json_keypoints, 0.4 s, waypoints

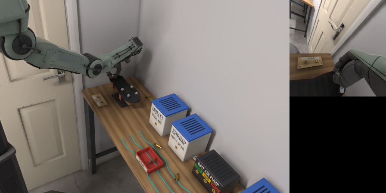R 686 101 124, 0 0 -100, -38 93 0, 9, tips 19 42 148, 31 68 149, 8 73 149, -13 52 67. Base. Camera -297 -788 1014, 66 43 -62, 60 -79 9
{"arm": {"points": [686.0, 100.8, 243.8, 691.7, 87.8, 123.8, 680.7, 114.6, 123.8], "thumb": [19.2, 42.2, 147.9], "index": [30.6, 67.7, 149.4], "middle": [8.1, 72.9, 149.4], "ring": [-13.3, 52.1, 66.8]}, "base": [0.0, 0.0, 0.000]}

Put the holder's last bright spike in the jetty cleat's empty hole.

{"arm": {"points": [685.8, 100.3, 239.0, 689.7, 91.4, 118.9, 682.4, 110.0, 119.0], "thumb": [20.3, 57.0, 143.9], "index": [29.8, 64.2, 147.9], "middle": [8.1, 64.5, 146.1], "ring": [-13.4, 52.1, 66.7]}}
